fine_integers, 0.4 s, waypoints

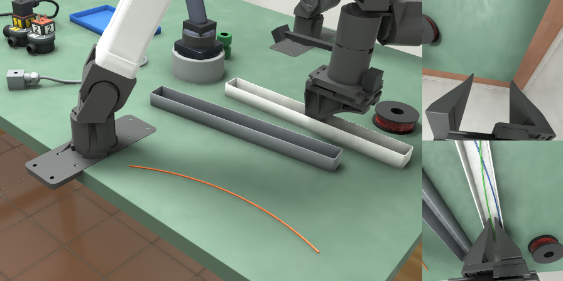R 260 -16 836, -2 0 -100, -4 100 0, 8. L 400 296 959, 6 4 -100, -2 100 4, 75. Camera 590 -696 1264, -52 66 -55, 76 64 5
25961,-1604,83645,566,-31255,-42,845,39983,29633,95915,-320,30756,644,7500

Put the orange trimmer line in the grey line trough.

26177,-1375,84088,567,-31302,-109,844,39983,29615,95919,-312,30754,644,7500
